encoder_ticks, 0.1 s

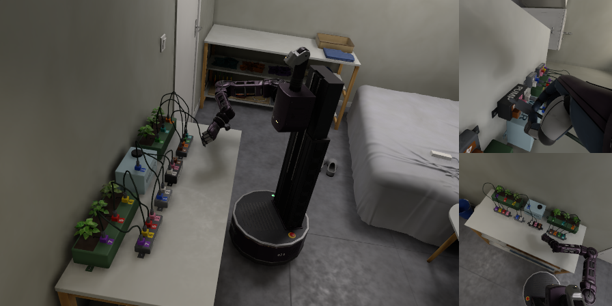R joints 80 23 -90 112 25 -57 4, 534 87 130, 78 -8 -62, 11 99 0, 0, tips 15 28 91, 16 42 92, 6 38 53, -8 36 47, -18 35 42. Torso joints 578. Base. Camera 828 1504 1075, -25 -79 -57, -97 22 12
2956,2307,1022,3320,2336,1401,2097,0,15,28,91,16,42,92,6,38,53,-8,36,47,-18,35,42,578,0,0,2048

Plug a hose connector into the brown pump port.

2942,2221,1008,3189,2196,1410,2107,0,17,46,81,20,27,79,6,38,53,-9,35,47,-18,35,43,578,0,0,2048
